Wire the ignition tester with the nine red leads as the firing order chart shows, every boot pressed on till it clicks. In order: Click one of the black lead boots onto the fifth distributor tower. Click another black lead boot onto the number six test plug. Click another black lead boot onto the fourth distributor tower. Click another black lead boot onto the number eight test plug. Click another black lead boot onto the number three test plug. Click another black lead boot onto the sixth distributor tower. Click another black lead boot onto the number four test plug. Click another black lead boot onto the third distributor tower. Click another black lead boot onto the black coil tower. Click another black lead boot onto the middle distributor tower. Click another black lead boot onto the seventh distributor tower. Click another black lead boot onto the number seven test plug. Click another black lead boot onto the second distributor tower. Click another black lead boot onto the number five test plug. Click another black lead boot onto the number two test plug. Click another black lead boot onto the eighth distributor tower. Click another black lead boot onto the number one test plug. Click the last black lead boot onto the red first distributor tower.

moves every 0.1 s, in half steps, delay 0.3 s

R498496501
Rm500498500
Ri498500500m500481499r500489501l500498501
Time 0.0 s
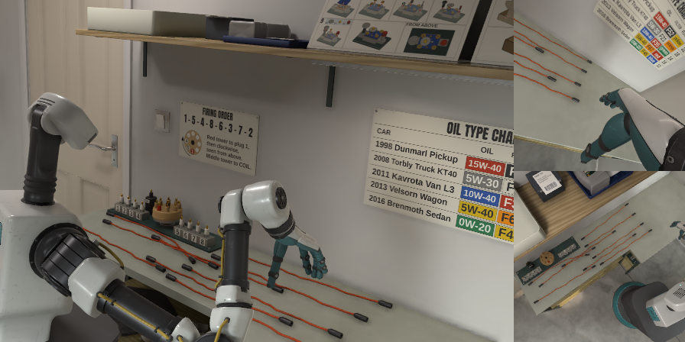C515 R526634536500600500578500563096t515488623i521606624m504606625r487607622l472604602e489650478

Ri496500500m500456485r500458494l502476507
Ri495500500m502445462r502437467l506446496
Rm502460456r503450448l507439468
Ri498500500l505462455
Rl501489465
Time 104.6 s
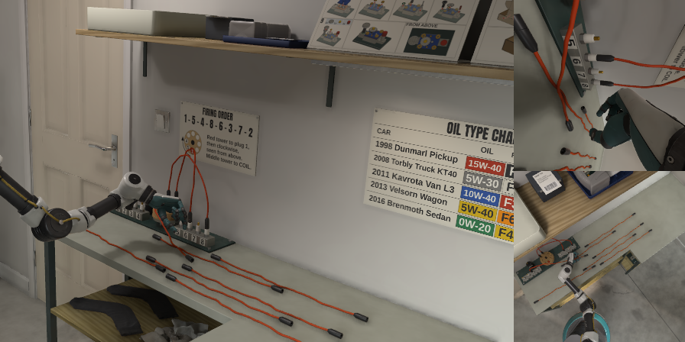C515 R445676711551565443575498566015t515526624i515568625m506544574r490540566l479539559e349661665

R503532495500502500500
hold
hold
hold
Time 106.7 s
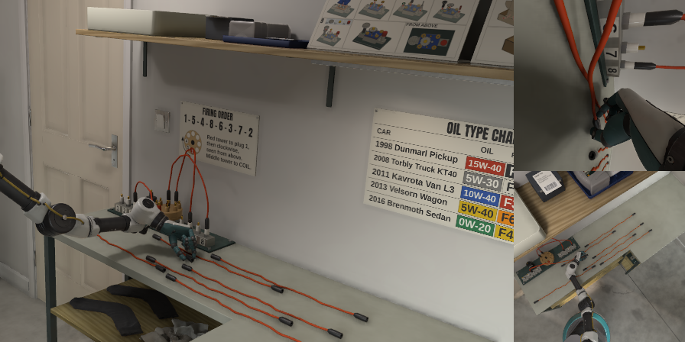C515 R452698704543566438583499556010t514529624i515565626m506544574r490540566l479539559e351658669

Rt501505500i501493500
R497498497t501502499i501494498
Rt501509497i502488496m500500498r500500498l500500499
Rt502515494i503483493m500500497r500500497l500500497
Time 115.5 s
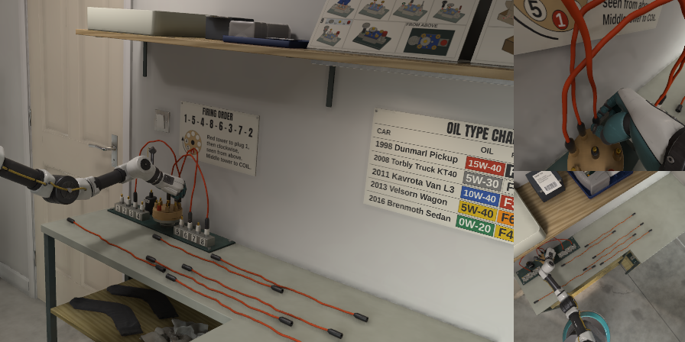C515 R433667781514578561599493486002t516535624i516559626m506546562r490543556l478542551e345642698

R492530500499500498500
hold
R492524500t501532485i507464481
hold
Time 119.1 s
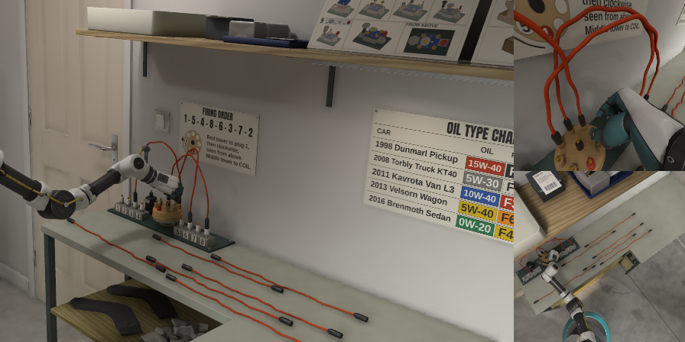C515 R429663769515578561599492486013t515527624i515567625m507543573r490540566l479539559e345652688

R474506442498462501500
R482516448498460501500
R492524452498460501500
R500528459498460501500
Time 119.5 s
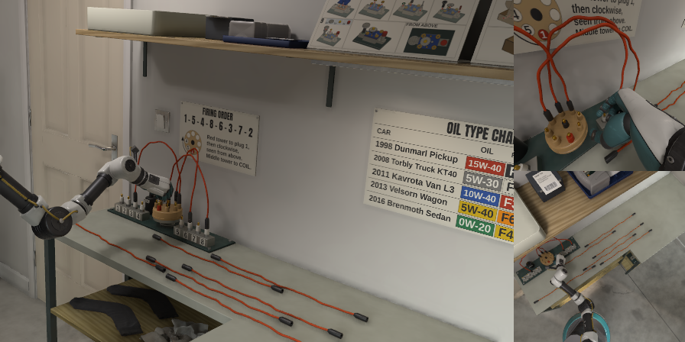C515 R421661754504579561600493502014t515526624i515567625m507543574r490540566l479539559e348661668

R506534462498462501500
R513540466500462502500
R517546467500464502500
R520544472500470502500
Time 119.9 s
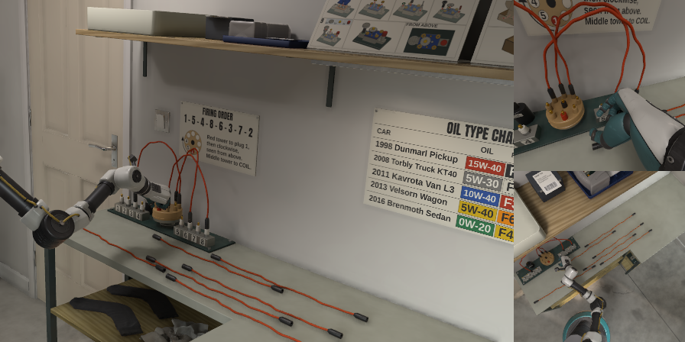C515 R420667745487580559596494529014t515526624i515567625m507543574r490540566l479539559e357658648

R516534477500478500500
R510520486500488500500
R502508492
hold
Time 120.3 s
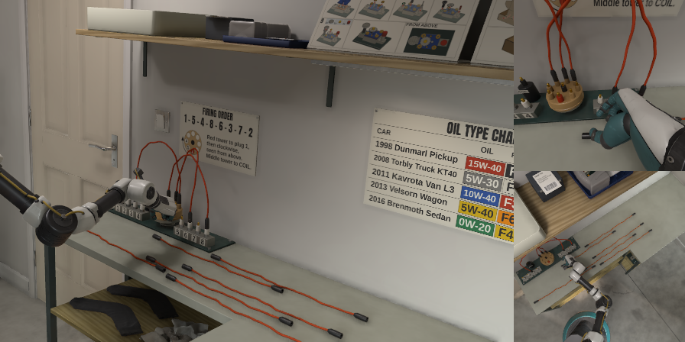C515 R423676739474580554587495550014t515526624i515567625m507543574r490540566l479539559e362651638

hold
B502502496
B510507486
B520514470
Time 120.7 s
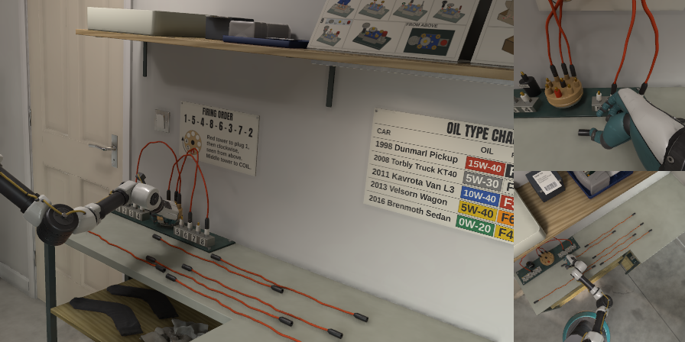C515 R424679738472580553585495553014t515526624i515567625m507543574r490540566l479539559e363650638

B530520456
B538525445
B544529437
B546530433
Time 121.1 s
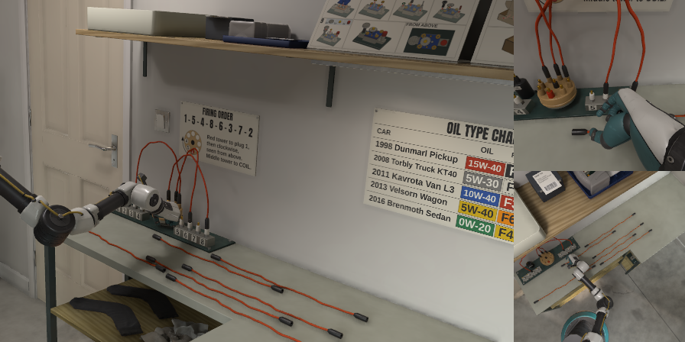C515 R427678733475580555588495547014t515526624i515567625m507543574r490540566l479539559e361650638

B546529434
B542527439
B535523448
B526517461
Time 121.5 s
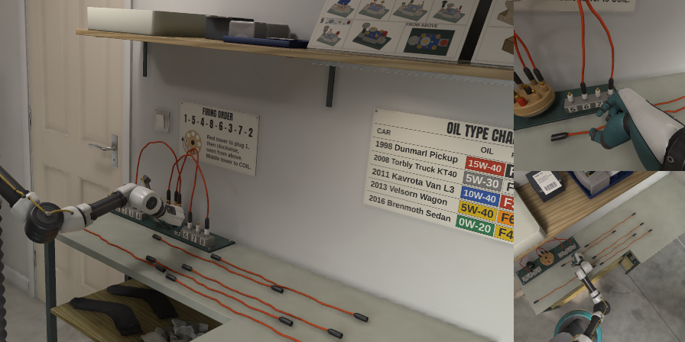C515 R435678723486580558595495530014t515526624i515567625m507543574r490540566l479539559e353650640

B516510477
hold
hold
hold
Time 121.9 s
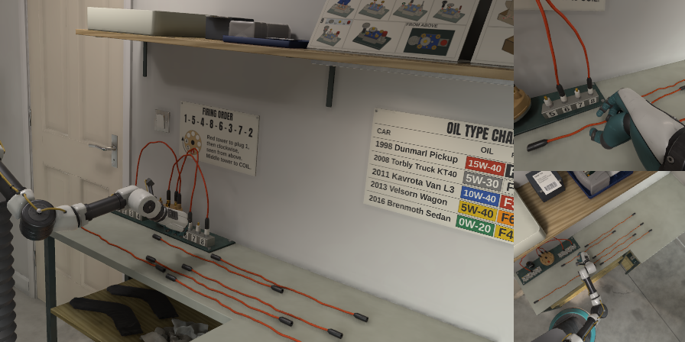C515 R440679713494580559599495516014t515526624i515567625m507543574r490540566l479539559e347650643

hold
hold
hold
hold
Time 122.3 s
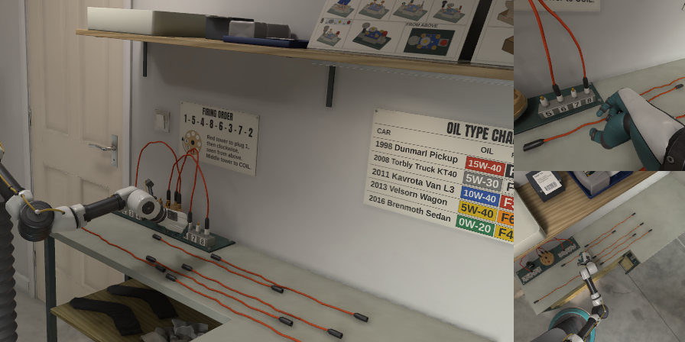C515 R441679711494580560599495516014t515526624i515567625m507543574r490540566l479539559e346650643

hold
hold
R488494491500496500500
R478494480500488500500
R470492465498478501500
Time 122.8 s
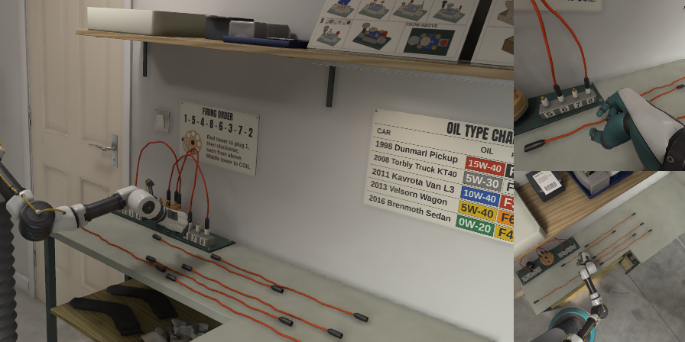C515 R441679712494580560599495516014t515526624i515567625m507543574r490540566l479539559e346650643

R463492458498470501500
R462492455498464501500
R463492458500460502500
R465492460500460502500
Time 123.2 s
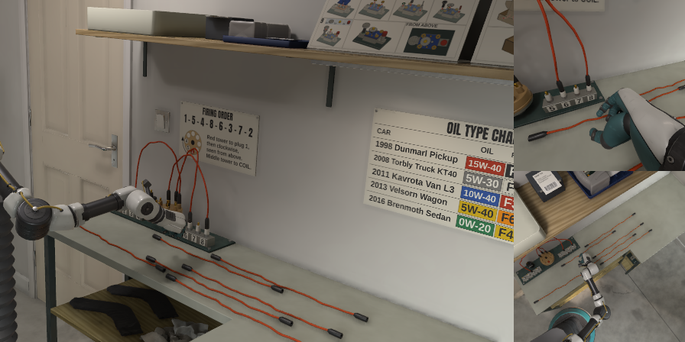C515 R437678709490580559597496523014t515526624i515567625m507543574r490540566l479539559e346646637

R464494462499460504500
R464498464497460503500
R464504462498460501500
R469522467498460501500
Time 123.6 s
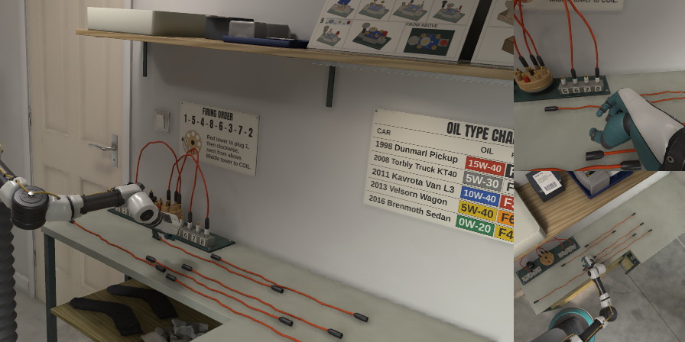C515 R430678699475581553588497547014t515526624i515567625m507543574r490540566l479539559e348633628

R477538478500464502500
R487544495500474502500
R497536505
R500518508
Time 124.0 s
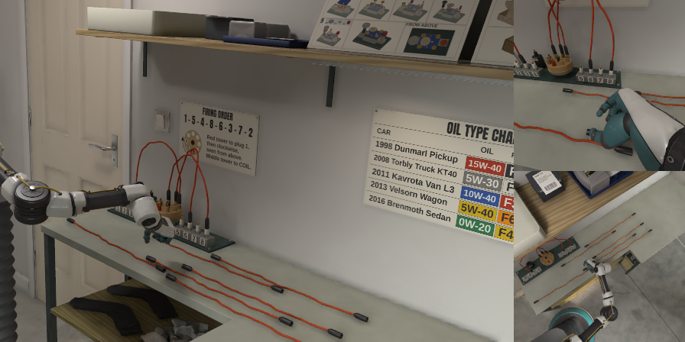C515 R423680692461581543573499569014t515526624i515567625m507543574r490540566l479539559e350631629

R499504504
hold
hold
R502508507
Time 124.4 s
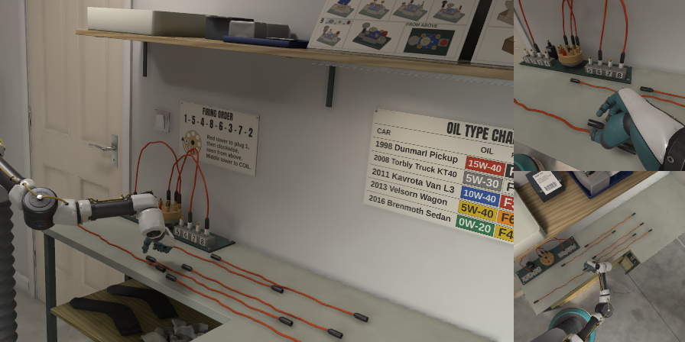C515 R422687691455581538564500576014t515526624i515567625m507543574r490540566l479539559e352638637

R506520516500498500500
R506528518
R503528511
R504522507
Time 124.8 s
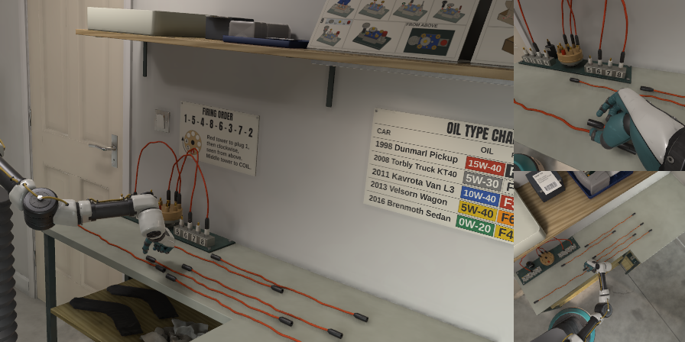C515 R423688691455581538565500576014t515526624i515567625m507543574r490540566l479539559e352639639

R505514512
R508504517
R512500519
R512496519
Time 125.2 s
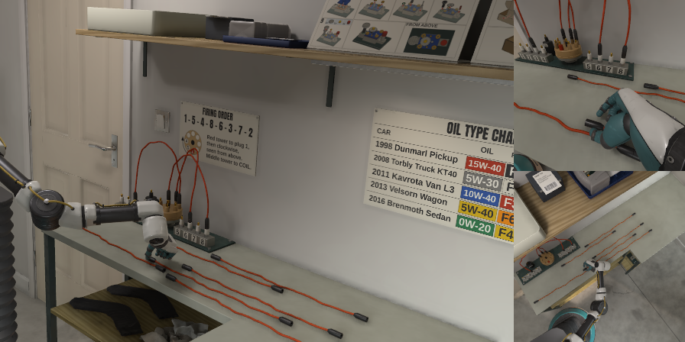C515 R424694694455581538564500577014t515526624i515567625m507543574r490540566l479539559e354642647

R507494514
R498484501
R488472491
R482466481
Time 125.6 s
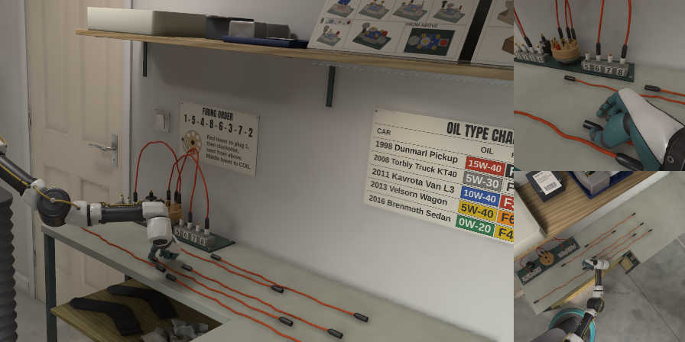C515 R427695698455581538564500577014t515526624i515567625m507543574r490540566l479539559e357642654

R480466480
R486476488
hold
hold
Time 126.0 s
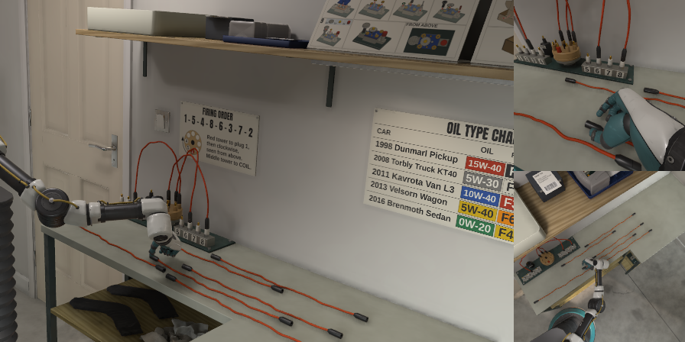C515 R426692697455581537564500577014t515526624i515567625m507543574r490540566l479539559e355642649

hold
R496496501
R496496501
R497506503500506500500
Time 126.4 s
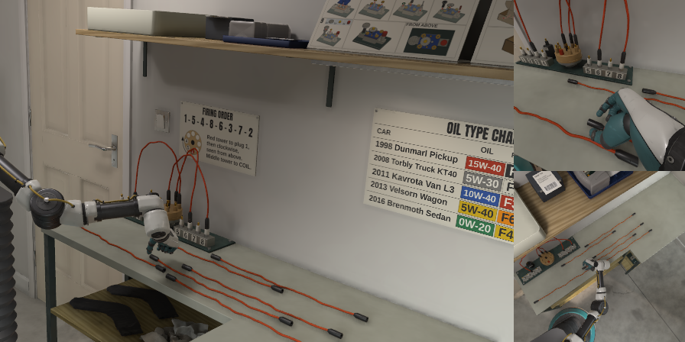C515 R425689695455581538564500577014t515526624i515567625m507543574r490540566l479539559e354641646

R500516508500514500500
R500526506500514500500
R499528504500510500500
R498526501
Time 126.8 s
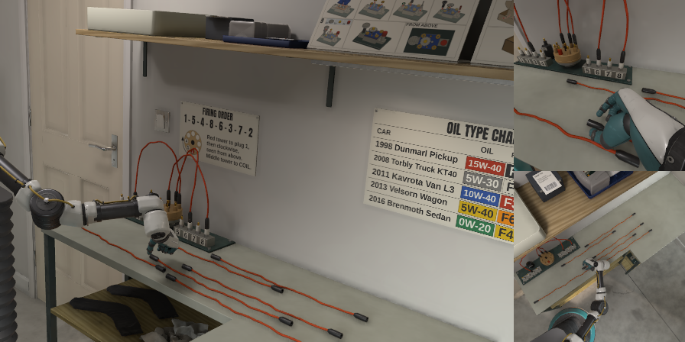C515 R425691696456581539566500575014t515526624i515567625m507543574r490540566l479539559e354641645

R496518501
R496508501
hold
hold
